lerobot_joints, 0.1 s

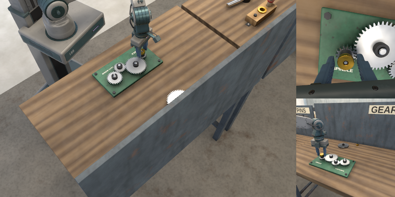R joints -65 63 -84 114 67 75 137, 504 80 61, 0 1 -100, -3 -100 -1, 42. Torso joints 504. Camera 1015 -685 1132, -27 44 -85, 85 53 0
{"j1.pos": -65.1, "j2.pos": 63.2, "j3.pos": -84.4, "j4.pos": 114.2, "j5.pos": 67.3, "j6.pos": 75.2, "j7.pos": 136.9, "grip.pos": 38, "t1.pos": 503.8}

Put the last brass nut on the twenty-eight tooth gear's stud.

{"j1.pos": -65.3, "j2.pos": 62.7, "j3.pos": -84.9, "j4.pos": 114.1, "j5.pos": 66.7, "j6.pos": 75.5, "j7.pos": 137.1, "grip.pos": 38, "t1.pos": 503.8}
